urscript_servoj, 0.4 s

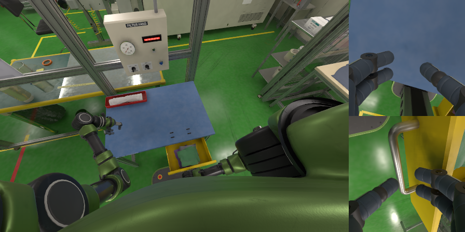R joints -95 -33 99 19 -78 97, 89 -158 755, 37 -28 -89, 92 0 39, 19, tips 0 -19 146, 12 18 147, -12 18 146. L joints 23 4 104 43 -107 95, 477 306 967, 4 0 -100, 26 -97 1, 32, tips 0 25 146, 12 -24 147, -12 -24 146. Torso joints 747. Base. Camera 94 -15 1734, 45 -11 -88, -23 -97 0
servoj([-1.6498, -0.5730, 1.7263, 0.3370, -1.3649, 1.6965]) # right
rq_move(216) # right
set_thumb([0.000, -0.019, 0.146]) # right
set_index([0.012, 0.018, 0.147]) # right
set_middle([-0.012, 0.018, 0.146]) # right
servoj([0.3938, 0.0687, 1.8224, 0.7448, -1.8697, 1.6618]) # left
rq_move(191) # left
set_thumb([0.000, 0.025, 0.146]) # left
set_index([0.012, -0.024, 0.147]) # left
set_middle([-0.012, -0.024, 0.146]) # left
set_torso([0.747])
set_base([0.000, 0.000, 0.0000])

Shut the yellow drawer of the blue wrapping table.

servoj([-1.6913, -0.5672, 1.6863, 0.3310, -1.3137, 1.7161]) # right
rq_move(215) # right
set_thumb([0.000, -0.018, 0.145]) # right
set_index([0.012, 0.017, 0.147]) # right
set_index([0.012, -0.024, 0.146]) # left
set_middle([-0.012, -0.024, 0.147]) # left
set_base([0.000, 0.000, -0.0002])
